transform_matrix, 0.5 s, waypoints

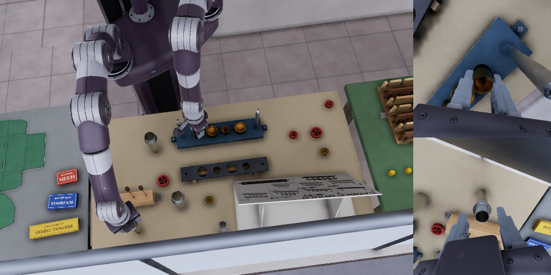R 489 -448 936, -1 1 -100, 0 -100 -1, 50. L 322 -60 857, -1 1 -100, -100 -1 1, 31. Base. Camera 870 -333 2162, -35 20 -91, 59 80 -5
right matrix: 1.000 0.001 -0.006 0.489 0.002 -1.000 0.007 -0.448 -0.006 -0.007 -1.000 0.936; gripper: 0.050
left matrix: 0.010 -1.000 -0.007 0.322 -1.000 -0.010 0.008 -0.060 -0.008 0.007 -1.000 0.857; gripper: 0.031
base: 0.000 0.000 0.000

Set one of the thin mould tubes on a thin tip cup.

right matrix: 1.000 -0.004 -0.001 0.488 -0.004 -1.000 0.007 -0.448 -0.001 -0.007 -1.000 0.919; gripper: 0.008
left matrix: 0.010 -1.000 -0.006 0.322 -1.000 -0.010 0.006 -0.059 -0.007 0.006 -1.000 0.836; gripper: 0.000
